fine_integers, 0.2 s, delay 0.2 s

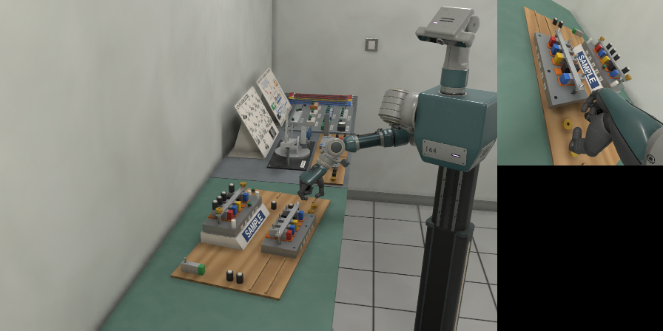R 70 -477 71, 0 0 -100, 91 -41 0, 19, tips 17 23 107, 17 70 108, 7 44 74, -10 40 66, -21 39 60. Base. Camera 1581 572 959, -69 -62 -38, -67 74 -1
6994,-47705,7061,26368,17044,30,1920,1676,2268,10679,1684,7019,10798,658,4357,7388,-1006,4008,6592,-2145,3901,5971,0,0,0

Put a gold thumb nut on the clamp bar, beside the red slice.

6880,-47656,3087,26295,17160,49,1890,1645,2338,10702,1682,7025,10794,658,4343,7336,-1008,4011,6609,-2121,3902,5973,-2,0,-1
